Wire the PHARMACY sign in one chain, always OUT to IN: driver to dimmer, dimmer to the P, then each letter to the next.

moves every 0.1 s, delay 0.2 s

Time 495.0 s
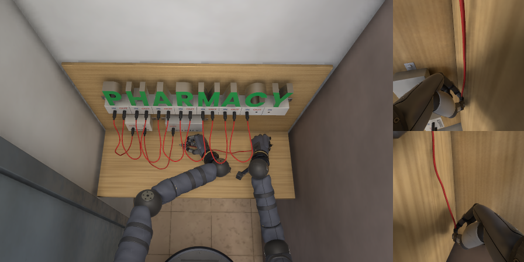C567 R574812363563573527461500592002t513533624i516556626m506545563r490543556l478541551e569804256 L489820366420557516485506401001t514465624i516442625m507456567r490459560l479460555e459767294

hold
hold
R500499497 L502492496
R500497494501500501500e509501496 L505483491499502500500t501492498i501508498m500500499r499499499l500499499
R501494490e513502493 L509475482498506502500m500499498r499499498
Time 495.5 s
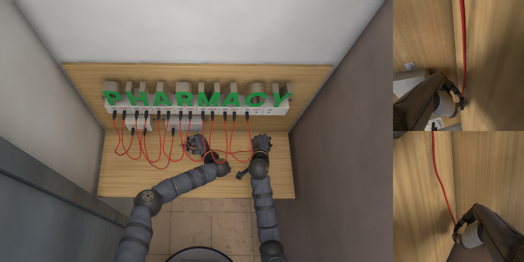C567 R574812363563573527462500592002t513533624i516556626m506545563r490543556l478541551e569805256 L489819365420557516485506401001t514465624i516442625m507456566r490459560l479460554e458767294

R502493488502500500500e514502491 L511471473496510504500t501491498i501508497l500499498
R502491486503500500500e517502489 L511470466495513505500i501509497m500499498r500499498
R502490484504500501500e520502488 L510472463494515506500t502488497i502511496r500499498
R502489482505501501500e515503485 L510473462494515507500t502487496i502513496l500499499
R503487481506501500500 L511474462494516507500t502485495i502514495m500500499
